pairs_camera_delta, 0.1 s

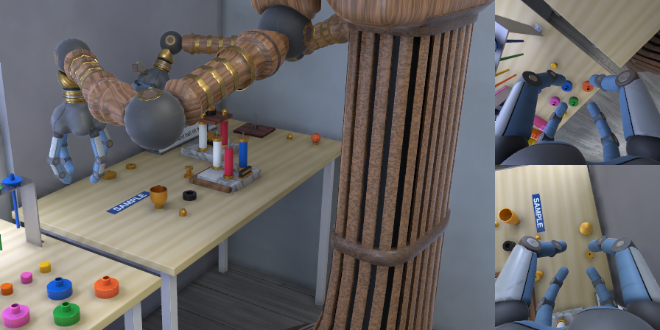R -363 -159 2220, -36 93 -6, -13 1 99, 64, tips 0 -42 179, 42 0 179, 0 42 179, -42 0 179. L -401 15 1574, -2 93 37, 63 -27 72, 69, tips 0 45 179, 44 0 179, 0 -44 179, -44 0 179. Base. Camera 874, 2 -93 -37

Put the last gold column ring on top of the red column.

R: position x=-41 y=+4 z=+9 rotation rx=-2.2 ry=+9.8 rz=+7.6 grip=-1 thumb thumb_x=+0 thumb_y=+0 thumb_z=+0 index index_x=+0 index_y=+0 index_z=+0 middle middle_x=+0 middle_y=+0 middle_z=+0 ring ring_x=+1 ring_y=+0 ring_z=+0 | L: position x=+0 y=+0 z=+0 rotation rx=+0.0 ry=+0.0 rz=+0.1 grip=+1 thumb thumb_x=+0 thumb_y=+1 thumb_z=+0 index index_x=+1 index_y=+0 index_z=+0 middle middle_x=+0 middle_y=-1 middle_z=+0 ring ring_x=+0 ring_y=+0 ring_z=+0 | base forward=+0 left=+0 turn_left=+0.0
